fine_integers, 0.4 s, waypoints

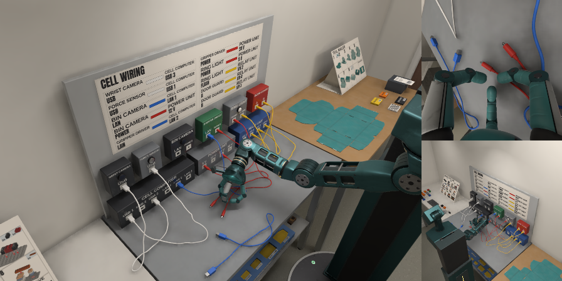R 330 -502 38, 53 16 -83, -80 -23 -56, 21, tips 0 -19 136, 17 10 136, -16 9 136. Base. Camera 965 4 976, -58 -55 -61, -69 72 1
33026,-50214,3814,-21030,15763,-4740,2142,0,-1888,13624,1677,968,13628,-1627,939,13623,0,0,0

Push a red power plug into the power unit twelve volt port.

33732,-49994,3849,-19470,18066,-5522,2490,0,-2037,13625,1777,1068,13628,-1775,988,13623,-2,0,2
